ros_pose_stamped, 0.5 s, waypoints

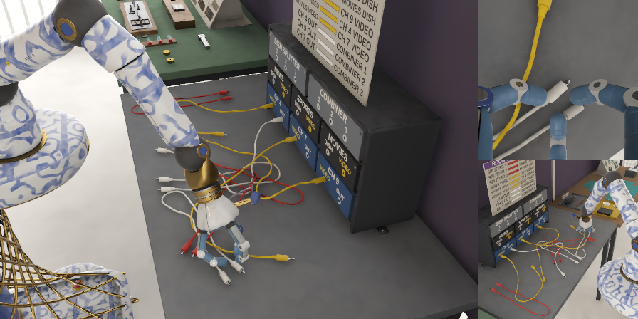R 501 -415 842, 20 -48 -86, -61 -75 27, 28, tips 0 -22 132, 19 11 133, -19 11 133. Base. Camera 318 -1066 1628, 23 76 -60, 96 -29 -1
pose: {position: {x: 0.5011, y: -0.4153, z: 0.8416}, orientation: {x: 0.918, y: -0.292, z: 0.175, w: 0.204}}
gripper: {position: 0.0278}
thumb: {thumb_x: 0.0000, thumb_y: -0.0217, thumb_z: 0.1323}
index: {index_x: 0.0189, index_y: 0.0111, index_z: 0.1327}
middle: {middle_x: -0.0191, middle_y: 0.0111, middle_z: 0.1327}
base: {forward: 0.0000, left: 0.0000, turn_left: 0.000}

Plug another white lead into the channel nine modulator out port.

pose: {position: {x: 0.5066, y: -0.4210, z: 0.8246}, orientation: {x: 0.918, y: -0.292, z: 0.175, w: 0.202}}
gripper: {position: 0.0275}
thumb: {thumb_x: 0.0000, thumb_y: -0.0212, thumb_z: 0.1325}
index: {index_x: 0.0183, index_y: 0.0106, index_z: 0.1326}
middle: {middle_x: -0.0185, middle_y: 0.0108, middle_z: 0.1327}
